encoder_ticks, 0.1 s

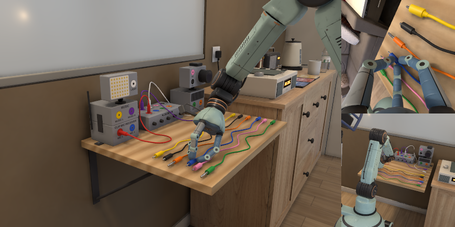R joints 3 9 122 57 56 45, 396 155 14, -1 69 -72, 0 -72 -69, 11, tips 0 -17 147, 11 3 146, -11 4 145. Torso joints 21. Base. Camera 17 776 348, 58 -77 -28, -80 -60 0
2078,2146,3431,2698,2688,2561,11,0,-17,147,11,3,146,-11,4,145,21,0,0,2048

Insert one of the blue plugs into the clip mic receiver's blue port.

2077,2148,3432,2701,2685,2558,0,0,-17,147,2,1,140,-2,1,139,21,0,0,2048
